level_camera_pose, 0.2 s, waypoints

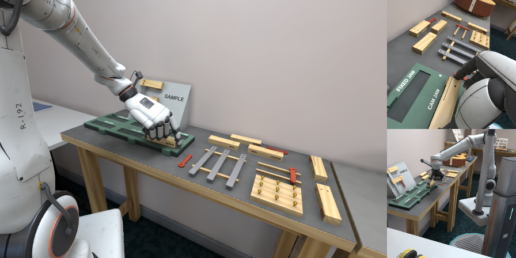R -100 343 645, 13 96 25, 90 -1 -43, 88, tips 21 -8 177, 21 138 178, 9 64 89, -14 62 79, -31 60 72. Base. Camera 392, 3 42 91, 100 -6 0
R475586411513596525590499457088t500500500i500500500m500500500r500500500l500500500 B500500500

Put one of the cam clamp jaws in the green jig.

R475587412514596525590498457072t500522503i501478503l501500500
